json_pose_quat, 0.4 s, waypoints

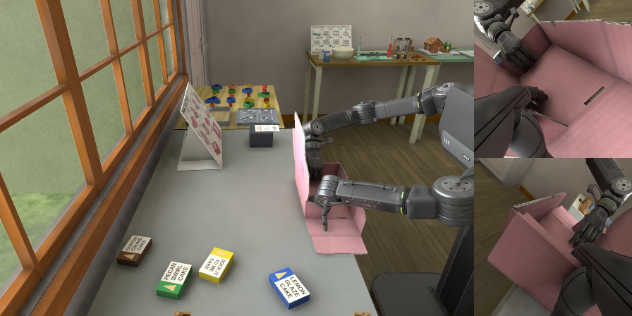R 550 -104 11, 0 8 -100, -1 100 8, 46, tips 4 -25 95, 17 34 98, 4 33 96, -9 33 95, -18 37 87. L 572 116 4, 2 -1 -100, 1 100 -1, 81, tips 14 23 96, 17 -101 97, 3 -105 95, -11 -100 97, -23 -92 83. Base. Camera 815 991 706, 3 -88 -48, -100 -3 -2
{"right": {"position": [0.550, -0.104, 0.011], "rotation": [0.002, -0.005, 0.999, 0.042], "gripper": 0.046, "thumb": [0.004, -0.025, 0.095], "index": [0.017, 0.034, 0.098], "middle": [0.004, 0.033, 0.096], "ring": [-0.009, 0.033, 0.095], "little": [-0.018, 0.037, 0.087]}, "left": {"position": [0.572, 0.116, 0.004], "rotation": [0.010, 0.006, 1.000, -0.004], "gripper": 0.081, "thumb": [0.014, 0.023, 0.096], "index": [0.017, -0.101, 0.097], "middle": [0.003, -0.105, 0.095], "ring": [-0.011, -0.100, 0.097], "little": [-0.023, -0.092, 0.083]}, "base": [0.000, 0.000, 0.000]}

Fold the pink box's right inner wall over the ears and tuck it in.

{"right": {"position": [0.551, -0.102, -0.001], "rotation": [0.000, -0.004, 0.999, 0.042], "gripper": 0.041, "thumb": [0.008, -0.023, 0.096], "index": [0.017, 0.033, 0.097], "middle": [0.004, 0.026, 0.090], "ring": [-0.008, 0.027, 0.090], "little": [-0.017, 0.038, 0.087]}, "left": {"position": [0.571, 0.117, -0.010], "rotation": [0.002, 0.008, 1.000, 0.003], "thumb": [0.013, 0.021, 0.097], "index": [0.018, -0.100, 0.097], "middle": [0.003, -0.103, 0.097], "ring": [-0.011, -0.102, 0.094], "little": [-0.024, -0.099, 0.077]}}
